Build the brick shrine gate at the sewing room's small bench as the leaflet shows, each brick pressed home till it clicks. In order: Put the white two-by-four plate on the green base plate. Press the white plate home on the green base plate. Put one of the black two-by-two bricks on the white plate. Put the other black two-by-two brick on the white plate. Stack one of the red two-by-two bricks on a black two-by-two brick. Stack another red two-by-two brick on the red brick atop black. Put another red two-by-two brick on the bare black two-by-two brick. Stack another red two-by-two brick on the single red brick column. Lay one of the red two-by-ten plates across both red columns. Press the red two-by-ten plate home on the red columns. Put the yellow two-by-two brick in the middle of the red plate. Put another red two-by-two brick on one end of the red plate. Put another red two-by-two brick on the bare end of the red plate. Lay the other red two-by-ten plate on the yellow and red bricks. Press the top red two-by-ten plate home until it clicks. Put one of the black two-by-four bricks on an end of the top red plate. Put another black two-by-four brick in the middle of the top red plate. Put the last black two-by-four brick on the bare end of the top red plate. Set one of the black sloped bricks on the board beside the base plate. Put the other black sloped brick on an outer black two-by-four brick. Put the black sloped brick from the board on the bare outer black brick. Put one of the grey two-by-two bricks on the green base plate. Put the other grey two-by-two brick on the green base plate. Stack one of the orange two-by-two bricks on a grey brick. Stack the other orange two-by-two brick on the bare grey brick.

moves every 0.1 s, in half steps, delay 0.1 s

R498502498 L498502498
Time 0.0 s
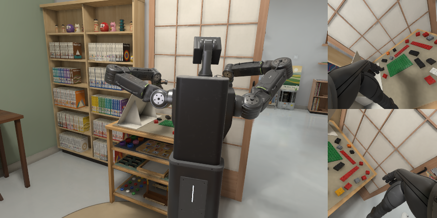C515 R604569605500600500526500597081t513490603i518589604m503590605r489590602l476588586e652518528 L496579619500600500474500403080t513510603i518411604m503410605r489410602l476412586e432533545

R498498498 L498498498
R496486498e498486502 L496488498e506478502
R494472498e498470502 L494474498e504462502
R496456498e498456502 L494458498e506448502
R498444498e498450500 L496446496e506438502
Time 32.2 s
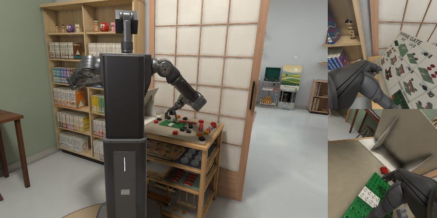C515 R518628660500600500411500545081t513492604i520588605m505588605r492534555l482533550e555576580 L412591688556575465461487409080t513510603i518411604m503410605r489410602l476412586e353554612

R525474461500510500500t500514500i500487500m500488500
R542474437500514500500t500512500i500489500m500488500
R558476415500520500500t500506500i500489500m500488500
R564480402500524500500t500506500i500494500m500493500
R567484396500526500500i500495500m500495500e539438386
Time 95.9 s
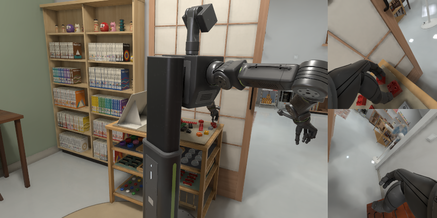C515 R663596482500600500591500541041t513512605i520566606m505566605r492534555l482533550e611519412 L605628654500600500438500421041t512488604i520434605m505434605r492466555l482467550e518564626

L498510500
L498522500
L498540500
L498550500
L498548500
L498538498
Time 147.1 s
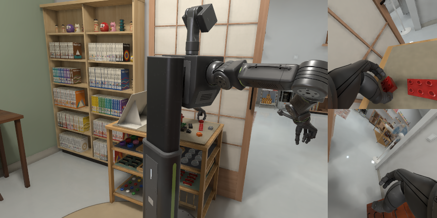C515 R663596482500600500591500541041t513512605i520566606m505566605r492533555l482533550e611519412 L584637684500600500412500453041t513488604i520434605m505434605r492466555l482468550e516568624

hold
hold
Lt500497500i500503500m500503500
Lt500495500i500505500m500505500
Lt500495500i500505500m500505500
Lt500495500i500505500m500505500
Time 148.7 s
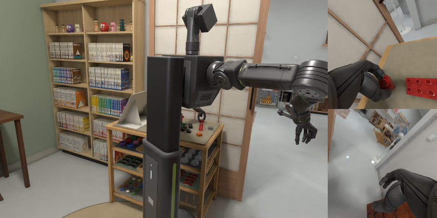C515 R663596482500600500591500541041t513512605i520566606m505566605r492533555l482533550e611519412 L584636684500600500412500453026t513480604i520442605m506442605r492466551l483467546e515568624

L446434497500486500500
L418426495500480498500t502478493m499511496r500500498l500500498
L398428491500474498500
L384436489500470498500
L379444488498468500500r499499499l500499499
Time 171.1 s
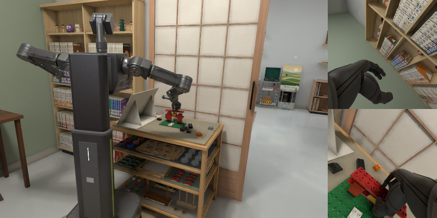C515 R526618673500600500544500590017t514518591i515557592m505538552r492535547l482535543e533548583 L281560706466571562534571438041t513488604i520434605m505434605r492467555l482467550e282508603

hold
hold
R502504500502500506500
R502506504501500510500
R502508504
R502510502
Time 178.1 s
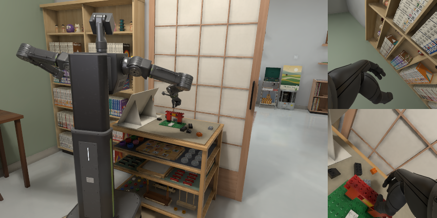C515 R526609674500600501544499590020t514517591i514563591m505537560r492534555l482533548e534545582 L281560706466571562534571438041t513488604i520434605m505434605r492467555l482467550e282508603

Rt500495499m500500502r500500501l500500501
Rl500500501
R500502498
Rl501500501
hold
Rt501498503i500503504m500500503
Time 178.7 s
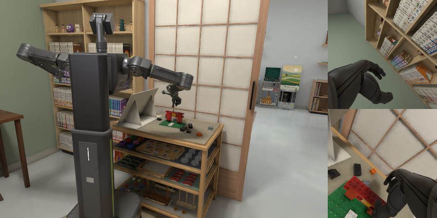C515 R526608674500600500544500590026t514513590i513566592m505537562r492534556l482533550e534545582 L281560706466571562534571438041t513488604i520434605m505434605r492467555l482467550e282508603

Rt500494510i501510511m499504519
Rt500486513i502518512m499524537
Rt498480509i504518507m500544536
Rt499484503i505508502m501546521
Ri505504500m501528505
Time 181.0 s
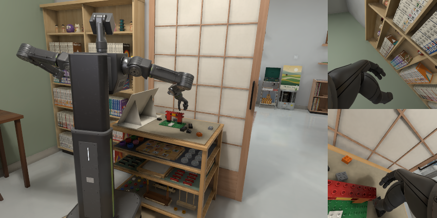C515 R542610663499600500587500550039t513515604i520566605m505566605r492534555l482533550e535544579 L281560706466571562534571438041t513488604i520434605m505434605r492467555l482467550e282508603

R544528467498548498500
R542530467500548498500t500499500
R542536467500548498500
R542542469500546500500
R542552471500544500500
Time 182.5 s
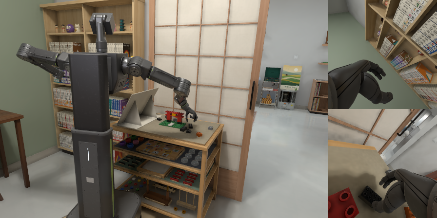C515 R557629653500600500600500496041t513512604i520566605m505566605r492534556l482533550e530554585 L281560706466571562534571438041t513488604i520434605m505434605r492467555l482467550e282508603

R499552510
R500550506
R500538504
R500522500
hold
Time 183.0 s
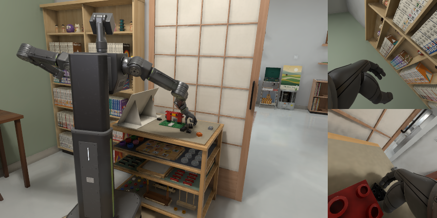C515 R557638654500600500600500496041t513512604i520566605m505566605r492534556l482533550e527560588 L281560706466571562534571438041t513488604i520434605m505434605r492467555l482467550e282508603

hold
Rt500503500i500497500m500498500
R500502500t500505500i500495500m500496500
Rt500505500i500495500m500496500
Rt500504500i500495500m500496500
R500502498t500504500i500495500m500496500
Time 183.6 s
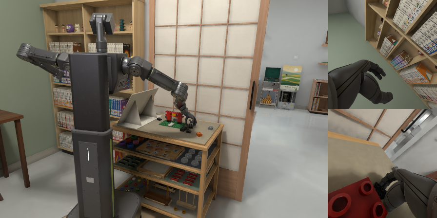C515 R557638654500600500600500496034t513516604i520562605m505563605r492534556l482533550e527560588 L281560706466571562534571438041t513488604i520434605m505434605r492467555l482467550e282508603

Ri500495500m500496500
Rt500499500i500501500m500496500
Rt500505499i499497499m500499499
Rt501516496i499492498m500495498r500500498l500500498
Rt502526492i499487497m499490496l501500498
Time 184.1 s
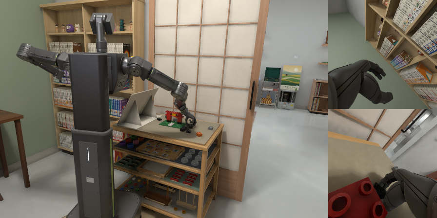C515 R557638654500600500600500496029t513518604i520559605m506559605r492534555l482533550e527560588 L281560706466571562534571438041t513488604i520434605m505434605r492467555l482467550e282508603

R500500500t503528491i498486496m499488496r500500497l501500498
R500490500t503527491i498485496m499487496l501500498
R500474500500498500500r500500498
R496446502500492500500r500500498l500500498
R492422503500484500500r500500498l500500498
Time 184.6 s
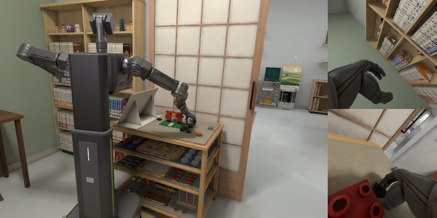C515 R557636655500600500600500497026t512520604i520558605m505559605r492534552l483533547e528558587 L281560706466571562534571438041t513488604i520434605m505434605r492467555l482467550e282508603

R485408509500474500500
R479408513500464500500r500500498l500501498
R475418516500458502500
R475432516500456502500
R475446516500454500500r500501498l500501499
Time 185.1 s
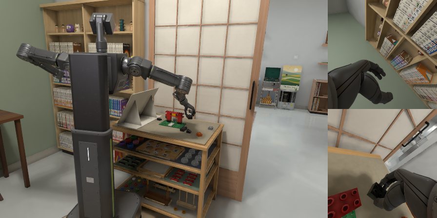C515 R553617657500600500598500520026t512520604i520558605m505559605r492534549l482534544e534547580 L281560706466571562534571438041t513488604i520434605m505434605r492467555l482467550e282508603

R475456516500454500500
R475464516500456500500
R477468517502456502500
R477474517502456502500r499501499l500500499
R475480516502456502500
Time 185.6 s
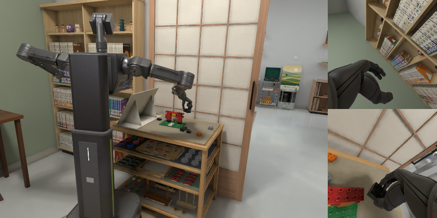C515 R547607661500600500586500551026t512520604i520558605m505559605r492535547l482535543e536541576 L281560706466571562534571438041t513488604i520434605m505434605r492467555l482467550e282508603

R475486516500456500500
R475492516500454500500
R477498517500454500500
R477506515502456500500
R477522515502458500500
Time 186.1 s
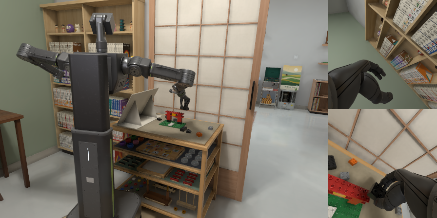C515 R542605665500600500566500575026t512520604i520558605m505559605r491535547l482535543e536539575 L281560706466571562534571438041t513488604i520434605m505434605r492467555l482467550e282508603

R479534513502464502500e499502508
R485540509500474502500
R492536503500486500500
R496526500500494500500
R498514498
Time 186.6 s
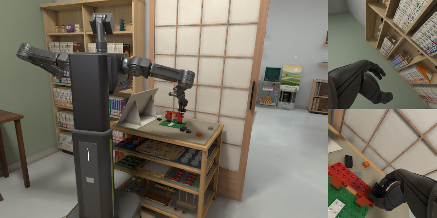C515 R538611668499600500545500589026t512520604i520558605m505559605r491535547l482535543e536541577 L281560706466571562534571438041t513488604i520434605m505434605r492467555l482467550e282508603

hold
hold
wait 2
R500502500500502500500
R500504500
R500508500
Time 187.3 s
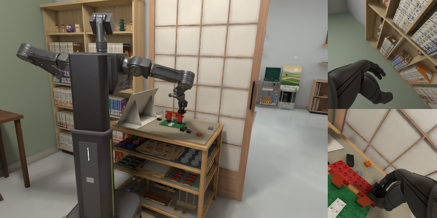C515 R538612668499600500546500589026t512520604i520558605m505559605r491535547l482535543e535541577 L281560706466571562534571438041t513488604i520434605m505434605r492467555l482467550e282508603

R502510498
R502510498
R502506498
R502504498
R502504500
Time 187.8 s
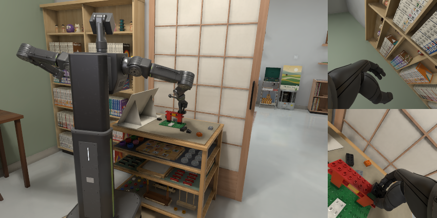C515 R539614668499600500546500589026t512520604i520558605m505559605r491535547l482535543e535542577 L281560706466571562534571438041t513488604i520434605m505434605r492467555l482467550e282508603

R502504502
R498504502
R496506500
R496506496
R498506494
R500512496
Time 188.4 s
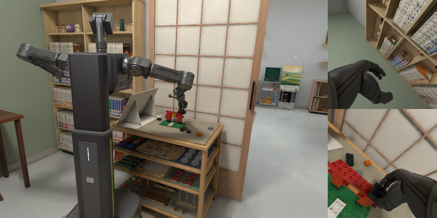C515 R538614668499600500546500589026t512520604i520558605m505559605r491535547l482535543e535542577 L281560706466571562533571438041t513488604i520434605m505434605r492467555l482467550e282508603

R502516498
R500522498
R500526498
hold
hold
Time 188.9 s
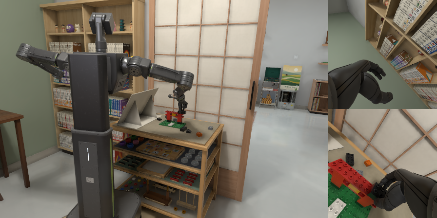C515 R538615668499600501546499589026t512520604i520558605m505558605r491535547l482535543e535543578 L280560706467571562534571438041t513488604i520434605m505434605r492467555l482467550e282508603

R500510498
R500502498
R500500498
hold
hold
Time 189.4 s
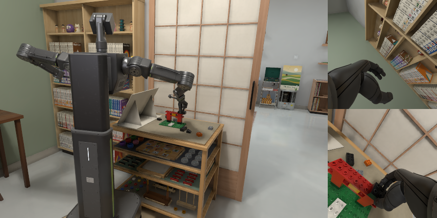C515 R538614668499600500546500589026t512520604i520558605m505558605r491535547l482535543e535542578 L281560706466571562534571438041t513488604i520434605m505434605r492467555l482467550e282508603

hold
Rt501514496i499493498m500494498
Rt500499500i500499500m500499500
Ri500501500m500501500
Rt500499500i500501500m500501500
Rt500499500i500502500m500502500
Rt500498500i500502500m500502500
R500494498t500494500i500506500m500506500r500500501l500500501
R500482498r500499505l500499503
R500462494500494500500t501497500m500503500r500499504l501498505
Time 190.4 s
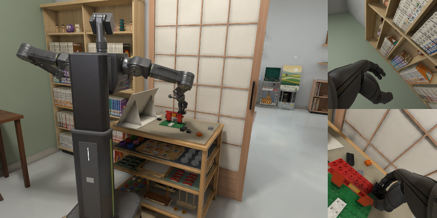C515 R538614668499600500546500589035t512515604i520563606m505563605r491535547l481535543e535542577 L281560706466571562534571438041t513488604i520434605m505434605r492467555l482467550e282508603

R501440486500482500500l500499503
R504436476500470500500r501499503
R504448468500462500500l500500501
R504466464500458500500
R504482464500456500500r500500503l501500503
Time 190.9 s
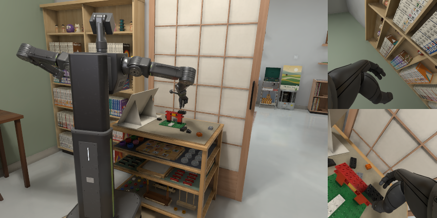C515 R539603664500600500529500596042t513512604i520566606m505566605r492533553l481533547e537532571 L281560706466571562534571438041t513488604i520434605m505434605r492467555l482467550e282508603

R502496464500454500500
R504504464500454500500
R504510464500454500500
R504516464500454500500
R504520464500452500500
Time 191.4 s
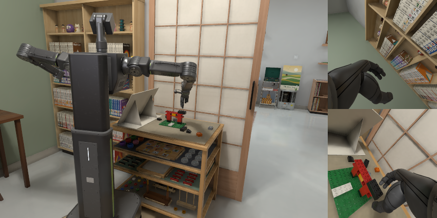C515 R540602656500600500495500600042t513512604i520566606m505566605r492533556l482533550e537527567 L281560706466571562534571438041t513488604i520434605m505434605r492467555l482467550e282508603

R502522464502452500500
R502524464502452500500
R502528464500454500500
R502532464500454500500
R502534464500454500500
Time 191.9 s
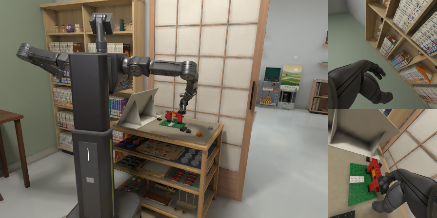C515 R541606649500600500464500593042t513512604i520566606m505566605r492533556l482533550e537527566 L281560706466571562534571438041t513488604i520434605m505434605r492467555l482467550e282508603

R502538464500452500500
R504540462500452500500
R502544462500452500500
R504548462500454500500
R502554464500456500500
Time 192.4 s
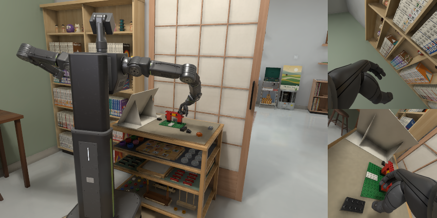C515 R541615641500600500431500572042t513512604i520566606m505566605r492533556l482533550e537533569 L281560706466571562533571438041t513488604i520434605m505434605r492467555l482467550e282508603

R502558466500458500500
R502556472500466500500
R501548482500476498500
R501536490500486498500
hold
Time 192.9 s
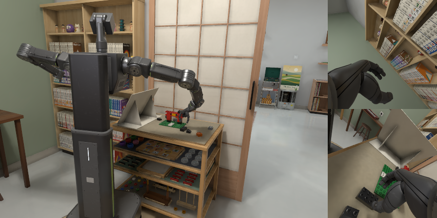C515 R542627635500600500415499552042t513512604i520566606m505566605r492533556l482533550e535541573 L281560706466571562533571438041t513488604i520434605m505434605r492467555l482467550e282508603

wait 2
R500502498
hold
R500506498
R500514498
R500530498
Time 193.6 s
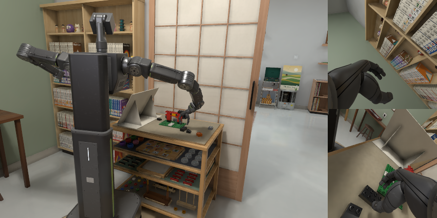C515 R542628635500600500414500551042t513512604i520566606m505566605r492533556l482533550e535543574 L281560706466571562533571438041t513488604i520434605m505434605r492467555l482467550e282508603

R500546500
R498552500
R498544500
R498530498
R500516498
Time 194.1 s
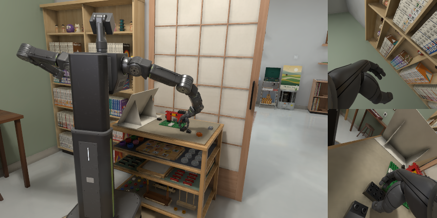C515 R542637635500600500414500551042t513512604i520566606m505566605r492533556l482533550e533549577 L281560706466571562533571438041t513488604i520434605m505434605r492467555l482467550e282508603

hold
hold
Rt500505500i500495500m500495500
hold
Rt500505500i500494500m500495500
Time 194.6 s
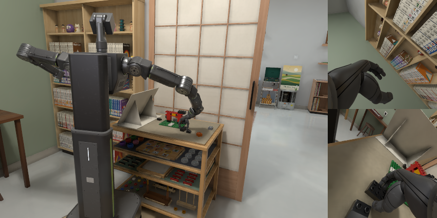C515 R542638635500600500414500551035t513515604i520563606m505562605r492533556l482533550e533550577 L281560706466571562534571438041t513488604i520434605m505434605r492467555l482467550e282508603

Rt500504500i500494500m500495500
Rt500504500i500494500m500495500
Rt500499500i500499500m500495500
Rt501510498i499495499m500496499r500501499
Rt502521494i499490497m500493497r500500498l500500498
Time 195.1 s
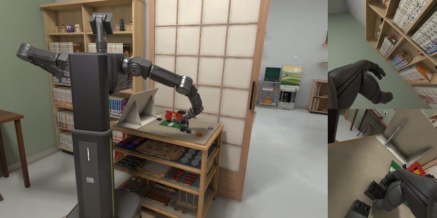C515 R542638635500600500414500551029t513517605i520558606m505558606r492534555l482533550e533550577 L281560706466571562534571438041t513488604i520434605m505434605r492467555l482467550e282508603

Rt503530490i498486496m500489495r500500497
Rm500488495
R500494500t502528490i498484495m500486494r500500498l501500498
R500484500500502500500r500500498
R498462506500508500500m499487495r500500498l501500498
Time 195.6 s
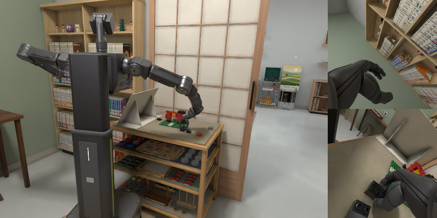C515 R542637635500600500414500551026t513519604i520557606m506558605r492533552l483533547e533549577 L281560706466571562533571438041t513488604i520434605m505434605r492467555l482467550e282508603

R493440516500518500500
R488424525500530500500t503528490r499500498l500500498
R486418531500538502500
R484422535500542502500r500500498l500500498
R483428539502544502500
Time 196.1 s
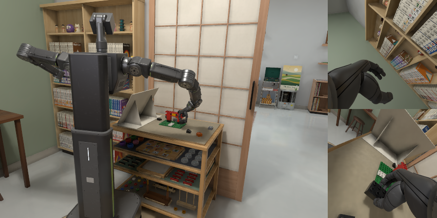C515 R539622641500600499427501568026t513519604i520558606m505558605r492533549l482533544e536537571 L281560706466571562534571438041t513488604i520434605m505434605r492467555l482467550e282508603

R483436541502544500500
R483442539500544500500
R483448539500544502500r499501499l500501499
R483450539502546502500
R483454539502546502500
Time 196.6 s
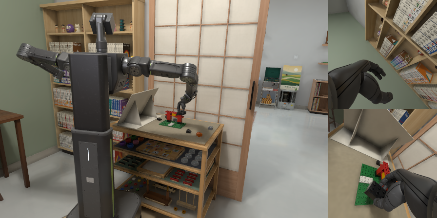C515 R536609650500600499454501589026t513519604i520558606m505558605r492534548l482534543e537529567 L281560706466571562534571438041t513488604i520434605m505434605r492467555l482467550e282508603

R481458539502546500500
R481460539502544500500r500501500l500501500
R481464539500544502500
R483468539500544502500
R483472539500546500500
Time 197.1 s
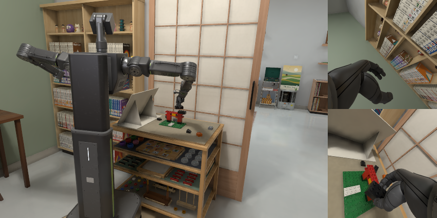C515 R532601657499600499482501598026t513519604i520558606m505558605r491535548l482535543e537528567 L281560706466571562534571438041t513488604i520434605m505434605r492467555l482467550e282508603

R483476539502546500500
R483480541502546500500r500501499
R485486541502546500500e500522528
R485492539502546500500e500522536
R483506539502546500500e497530540
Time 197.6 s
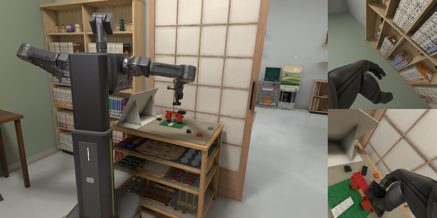C515 R529596666499600500516500599026t513519604i520558606m505558605r492536547l482535543e537532571 L281560706466571562534571438041t513488604i520434605m505434605r492467555l482467550e282508603

R483526539502546500500
R486552533502540500500
R490578523500528500500
R493582512500516500500
R496568504
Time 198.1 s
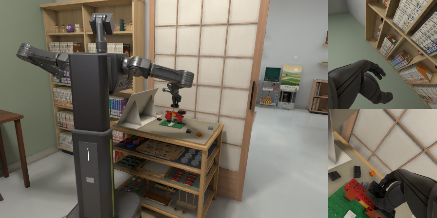C515 R526607674499600500544500590026t513519604i520558606m505558605r492536547l482535543e535543582 L281560707466571562534571438041t513488604i520434605m505434605r492467555l482467550e282508603

R498544498
hold
hold
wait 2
R502502498
hold
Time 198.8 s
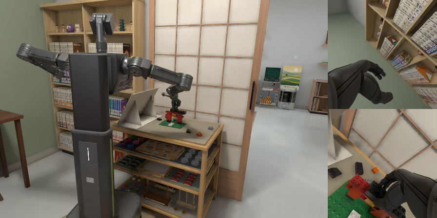C515 R525612674499600500545500589026t513519604i520558606m505558605r492536547l482535543e534546583 L281560706466571562534571438041t513488604i520434605m505434605r492467555l482467550e282508603

R504504498
R504508498
R502510498
R502510498
R502508498
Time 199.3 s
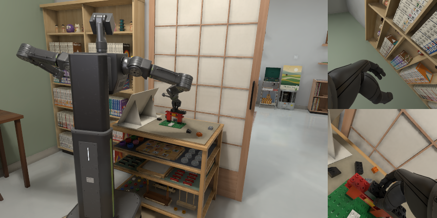C515 R526613674499600500545500589026t513519604i520558606m505558605r492536547l482535543e534546583 L281560706466571562534571438041t513488604i520434605m505434605r492467555l482467550e282508603

R504506498
R502504500
R502504502
R498506502
R496506500
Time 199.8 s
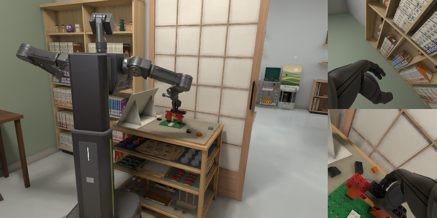C515 R526614674499600500545500589026t512519604i520557605m505558605r492536547l482535543e534547584 L281560706466571562534571438041t513488604i520434605m505434605r492467555l482467550e282508603

R496506496502498500500
R498506494
R500512496
R502518498500500500500
R502524498
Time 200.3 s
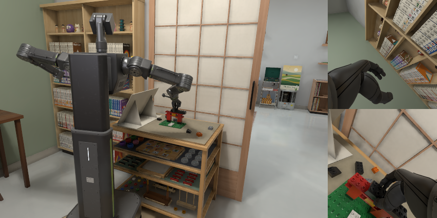C515 R526614674499600501545499590026t512519604i519557605m505558605r492536547l482535543e534547583 L280560706466571562534571438041t513488604i520434605m505434605r492467555l482467550e282508603

R500530498
hold
hold
R500510498
R500500498
